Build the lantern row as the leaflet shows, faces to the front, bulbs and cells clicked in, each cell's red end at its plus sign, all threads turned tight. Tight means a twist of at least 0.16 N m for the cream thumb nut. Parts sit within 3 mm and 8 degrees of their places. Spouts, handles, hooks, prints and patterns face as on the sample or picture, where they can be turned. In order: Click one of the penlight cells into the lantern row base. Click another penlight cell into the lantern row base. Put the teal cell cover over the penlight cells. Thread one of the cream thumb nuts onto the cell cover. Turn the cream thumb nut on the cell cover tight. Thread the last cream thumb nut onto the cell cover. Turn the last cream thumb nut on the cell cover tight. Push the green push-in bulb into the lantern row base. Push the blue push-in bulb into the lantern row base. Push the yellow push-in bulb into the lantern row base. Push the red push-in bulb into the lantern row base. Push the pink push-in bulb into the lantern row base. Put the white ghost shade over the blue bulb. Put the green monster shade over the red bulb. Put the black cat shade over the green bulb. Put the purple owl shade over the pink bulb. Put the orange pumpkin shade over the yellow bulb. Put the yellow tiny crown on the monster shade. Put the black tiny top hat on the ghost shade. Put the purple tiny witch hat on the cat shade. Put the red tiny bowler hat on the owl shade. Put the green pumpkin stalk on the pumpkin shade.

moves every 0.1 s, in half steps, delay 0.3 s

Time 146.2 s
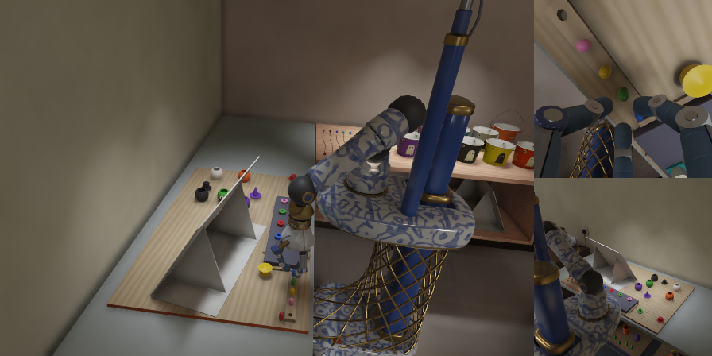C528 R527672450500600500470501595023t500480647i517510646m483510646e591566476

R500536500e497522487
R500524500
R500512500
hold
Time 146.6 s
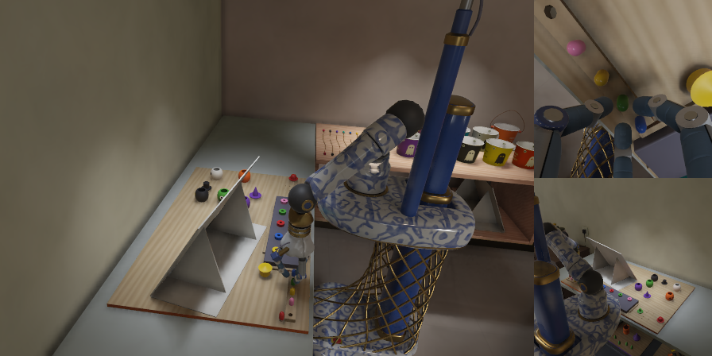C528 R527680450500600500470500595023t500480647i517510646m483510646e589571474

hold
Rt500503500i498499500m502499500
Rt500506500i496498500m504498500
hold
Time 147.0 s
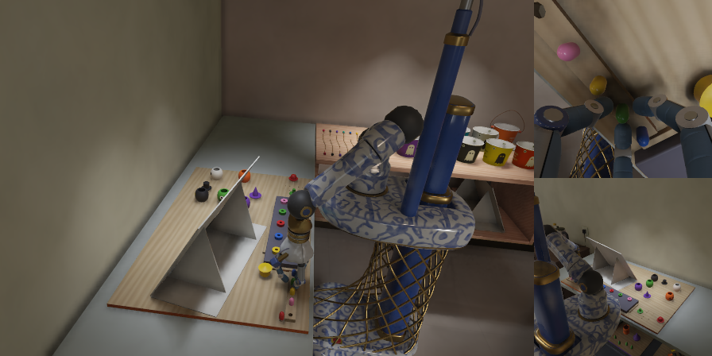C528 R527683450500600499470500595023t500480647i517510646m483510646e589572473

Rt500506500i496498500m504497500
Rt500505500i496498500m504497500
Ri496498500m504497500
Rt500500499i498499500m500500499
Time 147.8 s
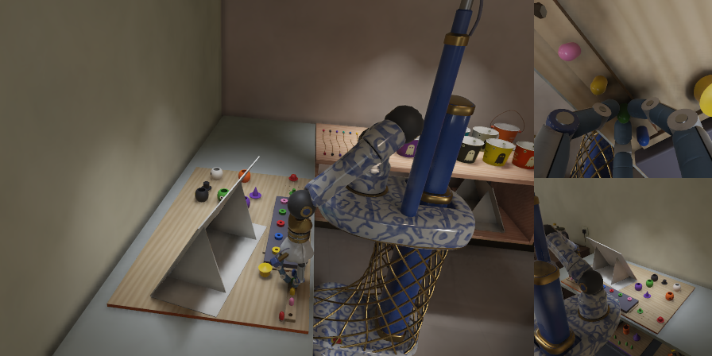C528 R527683450499600499470500595011t500487647i512507647m488507647e589572473

Rt500511494i488493493m513492492
Rt500512494i487492492m515491491
Rt500513493i485491491m516490490
hold
R500496500
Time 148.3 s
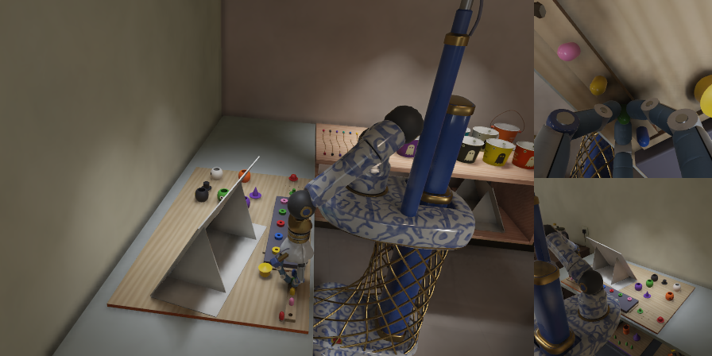C528 R527683450500600499470501595008t500489647i511506646m489506646e589572473

R500480500
R501458504500498500500t500511494i488493493m514492492
R500438521500490500500t500509496i490494495m511493494
R497430539500478500500
R497450570500462500500t500510495i489494493m512492493
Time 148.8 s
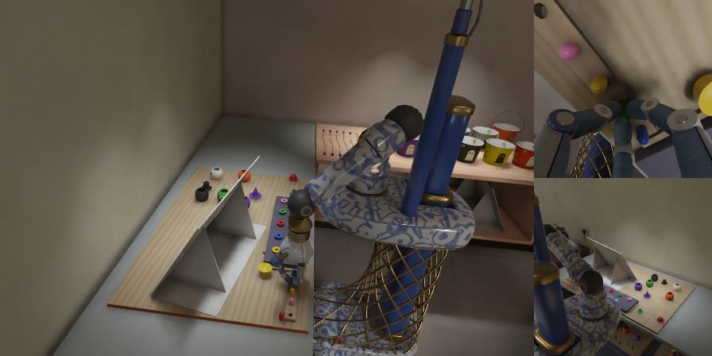C528 R527681450499600499470501595008t500489646i511506646m489506646e589571474

R497476599502446501500t500512494i487493492m514491492e486444550
R496492611502438501500t500513493i486492491m515490491e477448554
R495498613500438500500i485491491m516490490e467452557
R495500613501438498500t500513493
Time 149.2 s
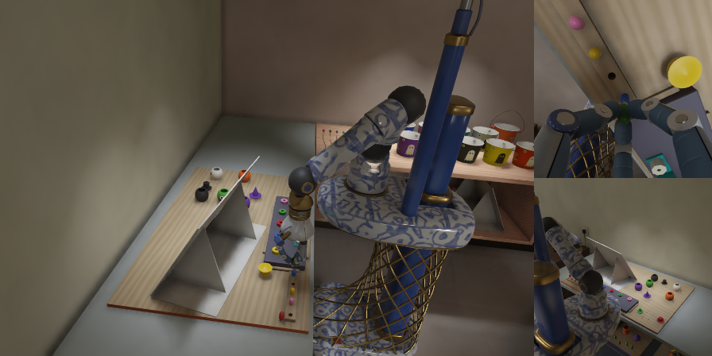C528 R526668462499600499450501587008t500489647i511506646m489507646e589556485

R497500613502438499500
R495500613502438501500
R495498613500438500500
R495498613500436500500
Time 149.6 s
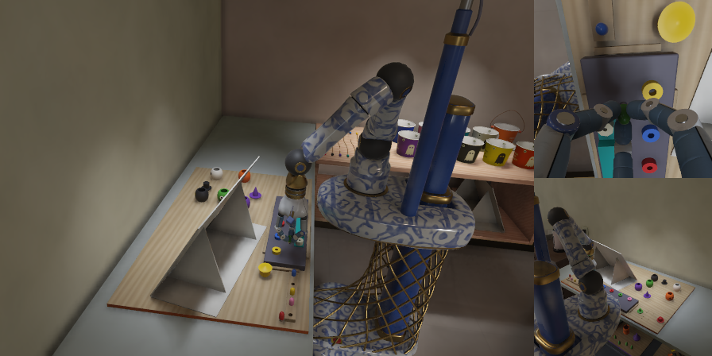C528 R525668483499600498420501560008t500489647i511506646m489507646e583548494

R495500613502438501500
R494500610502438501500e472488555
R494500609502440501500
R496502596502446501500
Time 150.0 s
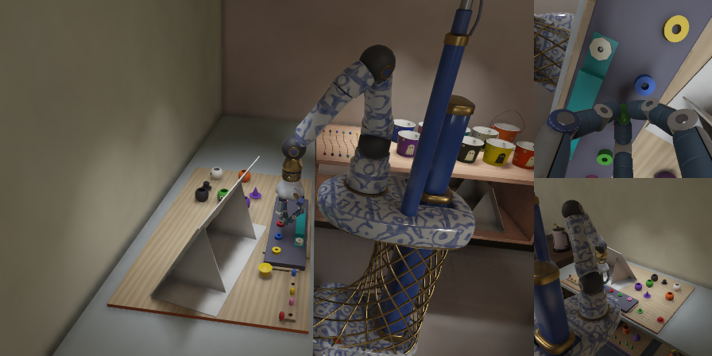C528 R524668511500600498401500511008t500489647i511506646m489507646e573540514

R496506580502456499500
R496516551502472499500
R498526522502488501500
R500520506t500511495i488493493m514491492
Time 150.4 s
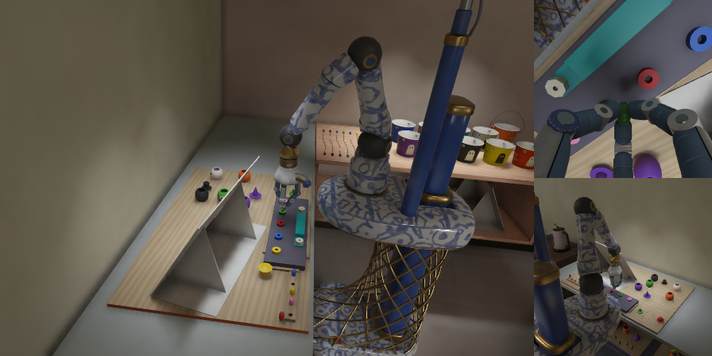C528 R523668533500600499405499469008t500489647i511506646m489507646e568538525

R499506502500500500500t500509495i490494494m511492493
hold
hold
R502510501
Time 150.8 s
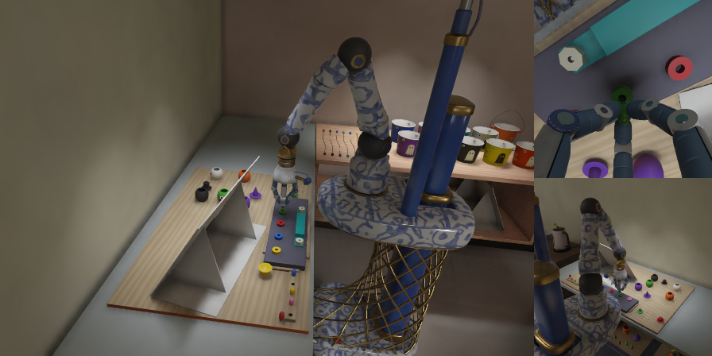C528 R523672538500600499408500461008t500489647i511507646m489507646e564540525

R501518502502500501500
R499520502
R500518500
R500514500
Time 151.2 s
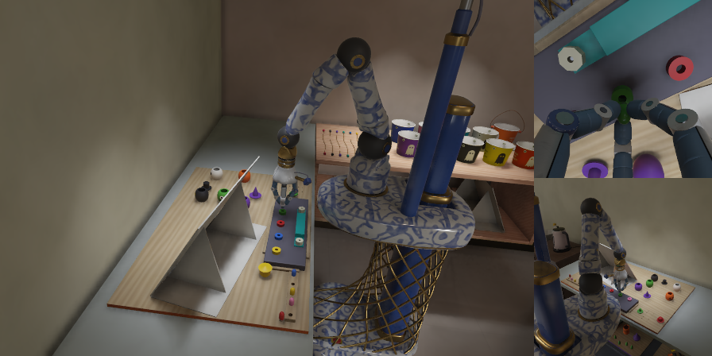C528 R523673538500600499408500461008t500489646i511506646m489506646e563540525

R500512500
hold
hold
Rt500511495i488494494m512492493
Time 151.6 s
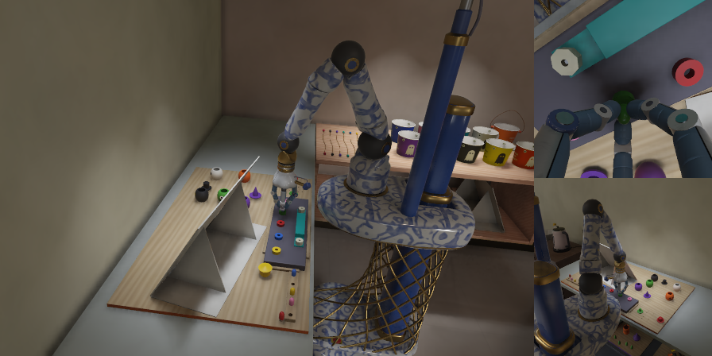C528 R523677538500600500408500461008t500489646i511506646m489506646e559542525

Ri489494494
Rt500509496i491495495m509494495
Rt500503499i497498499m503498499
Rt500499500i501500500m499500500
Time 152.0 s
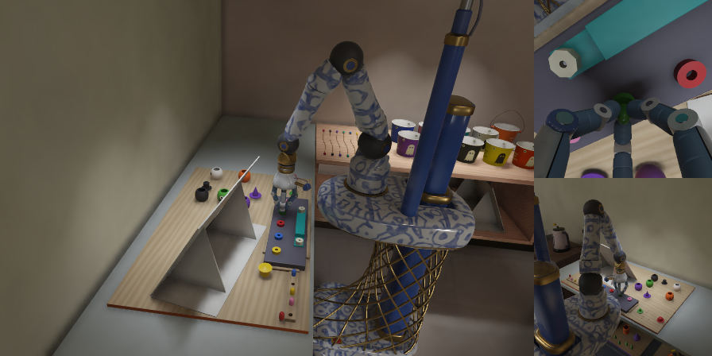C528 R523678538500600500408500461008t500489647i511506646m489506646e558543525

Rt500499500i501501500m499501500
Rt500498499i501501499m499501499
Rt500498500i502501500m498501500
Rt500497500i502502500m497501500
Ri502501500m498501500
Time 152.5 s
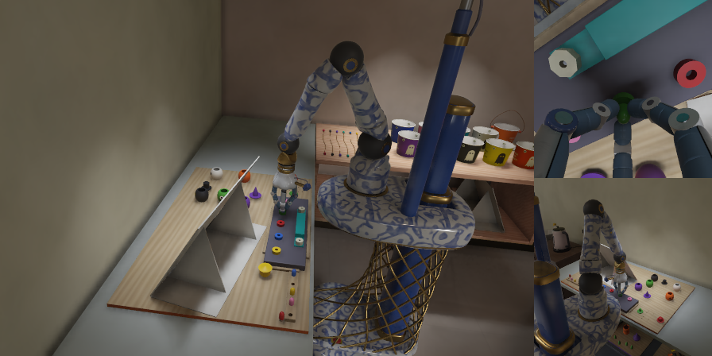C528 R523678538500600500408500461012t500487647i513507646m488507646e558543525

Ri500501500
R500492500t500499500i500500501
R500484500t500504500i499500501m502500501
R502480501t500506500i497498501m503499501
R502480501t500506500i496497500m504498500
R500488500t500506500i495497500m505497500
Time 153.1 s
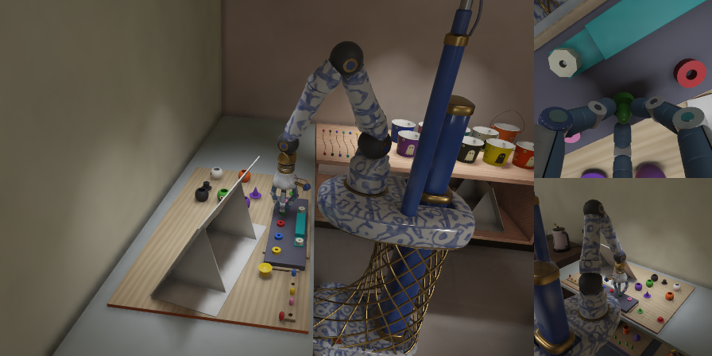C528 R523677538500600500408500461018t500483647i515508646m485508646e560542525

Rt500506500i495497500m505497500
R500506500t500506500i495497500m505497500
R500514500i495497500m505497500
R500518500t500502499i497499499m502499499
